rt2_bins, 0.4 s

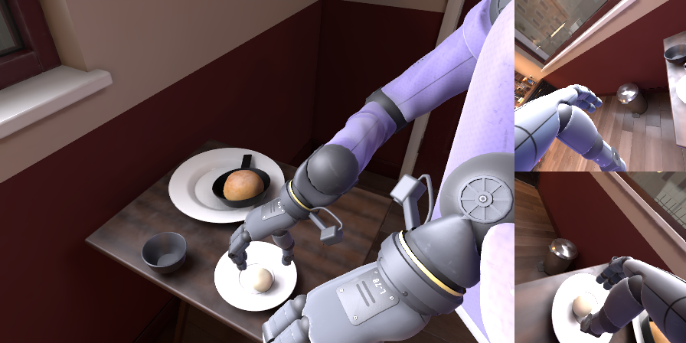R 416 -257 863, 0 -1 -100, 97 -26 0, 57, tips 16 4 106, 26 77 107, 7 77 107. L 413 -26 1010, 0 0 -100, -100 0 0, 83, tips 17 11 104, 26 -92 107, 7 -92 107. Camera 515 132 1364, -18 -76 -62, -97 24 -2

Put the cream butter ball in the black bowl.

0 129 127 101 128 128 128 78 128 128 128 128 128 128 128 128 128 128 128 128 128 128 128 0 128 128 128 128 128 128 128 128 128
